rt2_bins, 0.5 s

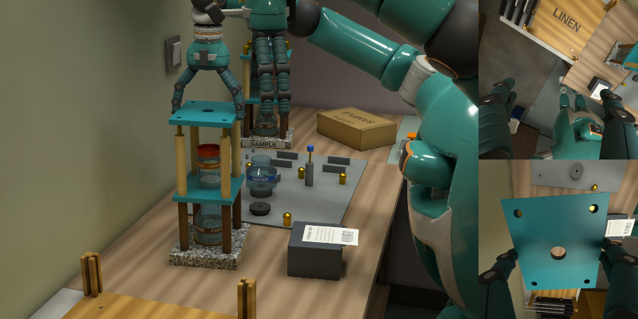R 530 -237 328, 3 1 -100, -94 34 -2, 122, tips 0 -70 146, 12 69 147, -12 69 147. L 492 186 468, 0 0 -100, 0 -100 0, 126, tips 0 75 145, 12 -74 147, -12 -74 147. Base. Camera 671 1088 703, -14 -93 -34, -99 16 -1

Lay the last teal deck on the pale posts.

0 128 128 120 128 128 128 38 128 128 128 128 128 128 128 128 128 128 128 128 128 128 128 0 128 128 128 128 128 128 128 128 128 128 128 128
